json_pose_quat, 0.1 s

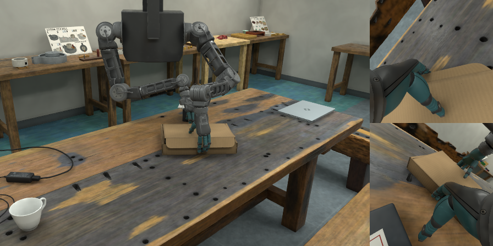R 265 193 34, -7 -2 -100, 97 25 -7, 96, tips 15 -10 124, 21 104 125, 4 104 126, -13 104 122. L 559 174 63, -43 -15 -89, -84 -29 45, 96, tips 16 9 124, 20 -104 125, 4 -104 125, -13 -107 121. Base. Camera 1930 -52 711, -92 12 -38, 12 99 3
{"right": {"position": [0.265, 0.193, 0.034], "rotation": [0.021, -0.614, -0.789, 0.028], "gripper": 0.096, "thumb": [0.015, -0.010, 0.124], "index": [0.021, 0.104, 0.125], "middle": [0.004, 0.104, 0.126], "ring": [-0.013, 0.104, 0.122]}, "left": {"position": [0.559, 0.174, 0.063], "rotation": [0.191, 0.793, -0.562, -0.135], "gripper": 0.096, "thumb": [0.016, 0.009, 0.124], "index": [0.020, -0.104, 0.125], "middle": [0.004, -0.104, 0.125], "ring": [-0.013, -0.107, 0.121]}, "base": [0.000, 0.000, 0.000]}

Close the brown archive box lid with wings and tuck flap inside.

{"right": {"position": [0.269, 0.192, 0.034], "rotation": [0.022, -0.613, -0.789, 0.030], "thumb": [0.016, -0.010, 0.124], "middle": [0.003, 0.109, 0.124], "ring": [-0.014, 0.111, 0.120]}, "left": {"position": [0.543, 0.172, 0.076], "rotation": [0.172, 0.800, -0.561, -0.125], "gripper": 0.081, "thumb": [0.015, 0.003, 0.126], "index": [0.020, -0.102, 0.126], "middle": [0.004, -0.105, 0.125], "ring": [-0.014, -0.088, 0.124]}}
